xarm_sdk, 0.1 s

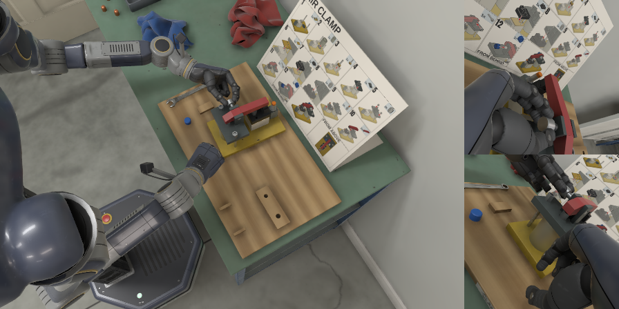R 368 -37 67, 18 21 -96, 83 50 26, 11, tips 16 29 124, 15 66 125, 6 44 74, -10 40 66, -21 39 60. L 499 64 132, -6 -99 -10, -97 4 25, 11, tips 14 -33 124, 23 -58 125, 6 -60 125, -10 -43 56, -22 -42 51. Base. Camera 267 -411 1049, 16 33 -93, 88 -48 -2
right.set_servo_cartesian([368.0, -37.4, 66.8, 164.9, -4.9, 122.2])
right.set_gripper_position(100)
right.move_thumb(15.5, 28.7, 124.2)
right.move_index(15.2, 66.1, 125.1)
right.move_middle(6.2, 43.7, 74.1)
right.move_ring(-9.5, 40.2, 66.1)
right.move_little(-21.1, 38.7, 59.9)
left.set_servo_cartesian([498.8, 63.6, 132.2, 111.8, -74.3, -24.7])
left.set_gripper_position(98)
left.move_thumb(14.2, -32.9, 123.9)
left.move_index(23.5, -57.7, 125.4)
left.move_middle(5.8, -60.2, 125.0)
left.move_ring(-10.3, -42.9, 55.9)
left.move_little(-22.0, -41.8, 50.6)
base.move(0.0, 0.0, 0.0)

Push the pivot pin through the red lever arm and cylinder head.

right.set_gripper_position(99)
right.move_thumb(15.4, 28.7, 124.2)
right.move_index(14.6, 66.0, 125.0)
right.move_middle(6.1, 43.9, 74.3)
right.move_ring(-9.6, 40.4, 66.1)
right.move_little(-21.3, 39.2, 59.3)
left.set_servo_cartesian([498.4, 55.1, 131.7, 109.7, -74.3, -22.7])
left.set_gripper_position(0)
left.move_thumb(17.2, -53.0, 116.8)
left.move_index(21.5, -47.6, 121.6)
left.move_middle(5.5, -49.8, 120.5)
left.move_ring(-10.7, -42.4, 55.6)
left.move_little(-21.5, -41.6, 50.9)
base.move(0.0, 0.1, 0.0)
